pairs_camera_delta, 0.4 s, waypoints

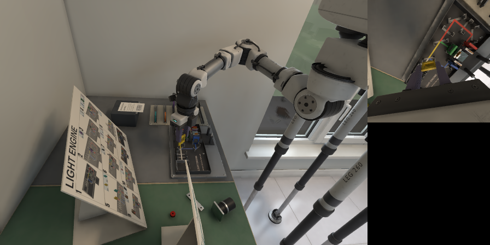R -6 55 762, -10 79 60, 63 -42 66, 35. Base. Camera 1389, 10 -79 -60

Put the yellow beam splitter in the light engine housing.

position x=-2 y=+21 z=+15 rotation rx=+0.0 ry=-0.1 rz=+0.1 grip=-35 | base forward=+0 left=+0 turn_left=+0.0
